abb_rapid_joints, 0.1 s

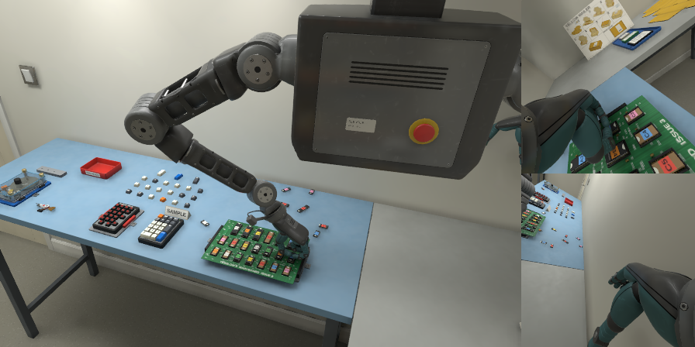R joints -5 127 -36 128 3 17 76, 353 -381 308, 1 0 -100, 64 77 0, 96, tips 15 -12 123, 21 106 124, 4 106 125, -13 107 122. L joints 1 66 -78 120 46 -24 -46, 91 164 24, 0 0 -100, 13 99 0, 0, tips 18 -38 105, 19 -54 106, 6 -44 74, -10 -40 66. Torso joints 577. Base. Camera -721 81 803, 83 19 -52, 23 -97 1
T_ROB_R: MoveAbsJ [-5.3,127.4,-36.4,128.1,3.0,17.3,76.3], vmax, fine, tool0;
T_ROB_R: g_MoveTo 96.0;
T_ROB_R: Set_thumb [14.9,-12.0,123.1];
T_ROB_R: Set_index [21.1,105.6,124.2];
T_ROB_R: Set_middle [3.9,106.3,125.3];
T_ROB_R: Set_ring [-12.5,106.7,121.6];
T_ROB_L: MoveAbsJ [1.0,65.8,-78.1,120.4,45.5,-23.7,-45.5], vmax, fine, tool0;
T_ROB_L: g_MoveTo 0.0;
T_ROB_L: Set_thumb [17.6,-38.4,105.1];
T_ROB_L: Set_index [19.3,-54.5,106.2];
T_ROB_L: Set_middle [6.5,-43.6,74.2];
T_ROB_L: Set_ring [-10.0,-40.5,65.9];
Set_torso [576.9];
Set_base [0.0,0.0,0.0];

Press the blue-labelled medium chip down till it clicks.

T_ROB_R: MoveAbsJ [-5.1,127.6,-36.5,128.1,3.0,17.5,76.3], vmax, fine, tool0;
T_ROB_L: MoveAbsJ [1.2,64.4,-78.6,118.2,45.9,-23.2,-46.4], vmax, fine, tool0;
T_ROB_L: Set_thumb [17.7,-38.5,105.6];
T_ROB_L: Set_index [19.1,-55.9,107.7];
T_ROB_L: Set_middle [6.6,-43.7,73.5];
T_ROB_L: Set_ring [-10.0,-40.2,65.7];
